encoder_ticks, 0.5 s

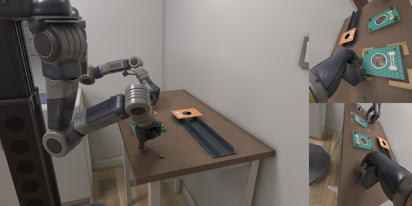R joints 40 -5 -9 122 40 -114 -76, 304 -212 25, 0 0 -100, 46 89 0, 10, tips 18 29 107, 18 65 108, 7 44 74, -10 40 66, -21 39 59. L joints 74 43 -88 104 65 -72 -35, 422 176 22, -1 1 -100, -52 85 1, 8, tips 18 -29 111, 18 -62 108, 6 -43 74, -10 -40 66, -22 -39 59. Torso joints 606. Base. Camera 167 -839 416, 25 90 -34, 96 -27 -1
2505,1991,1948,3436,2504,755,1178,10,18,29,107,18,65,108,7,44,74,-10,40,66,-21,39,59,2891,2535,1049,3236,2782,1229,1648,8,18,-29,111,18,-62,108,6,-43,74,-10,-40,66,-22,-39,59,606,0,0,2048

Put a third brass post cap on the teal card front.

2506,1984,1950,3434,2501,761,1169,10,18,30,106,18,64,107,7,44,74,-10,40,66,-21,39,59,2892,2539,1055,3244,2787,1225,1651,6,18,-32,107,19,-63,108,6,-43,74,-10,-40,66,-21,-39,59,606,0,0,2048
